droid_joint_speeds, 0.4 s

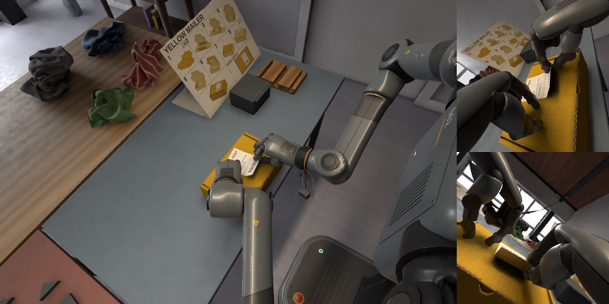R joints 31 50 -91 118 -46 -82 110, 452 -63 102, 62 1 -79, 79 1 62, 0, tips 17 35 123, 23 46 123, 6 47 125, -14 43 56. L joints 14 45 -46 124 36 -52 7, 467 41 90, 8 -11 -99, -59 80 -14, 7, tips 16 -30 124, 25 -62 125, 6 -44 75, -13 -40 67. Torso joints 731. Base. Camera 230 311 794, 37 -41 -83, -83 -55 -10

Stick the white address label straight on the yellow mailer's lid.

[0.00, 0.00, 0.00, 0.00, 0.00, 0.00, 0.00, 1.00, 0.000, 0.000, 0.000, 0.000, 0.000, 0.000, 0.000, 0.000, 0.000, 0.000, 0.000, 0.000, -0.01, -0.01, -0.01, -0.02, -0.01, 0.02, -0.01, 0.94, 0.000, 0.000, 0.000, 0.000, 0.000, 0.000, 0.000, 0.000, 0.000, 0.000, 0.000, 0.000, 0.000, 0.000, 0.000, 0.000]
